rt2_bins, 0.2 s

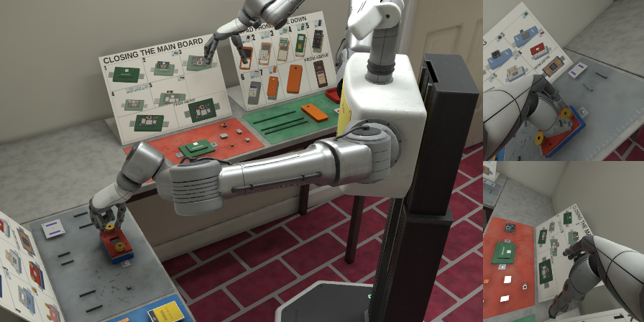R 483 -475 242, 0 0 -100, 100 0 0, 104, tips 9 -10 133, 25 112 135, 7 113 135, -11 113 131. L 726 167 51, 0 -1 -100, -91 -42 1, 13, tips 15 -31 134, 17 -71 135, 7 -49 68, -11 -46 60. Base. Camera 277 1295 1096, 7 -81 -58, -100 -9 1

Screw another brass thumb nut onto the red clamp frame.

0 128 128 128 128 128 128 0 128 128 128 128 128 128 128 128 128 128 128 128 128 127 128 127 127 213 222 128 128 128 128 128 128 128 128 128 128 128 128 128 128 128
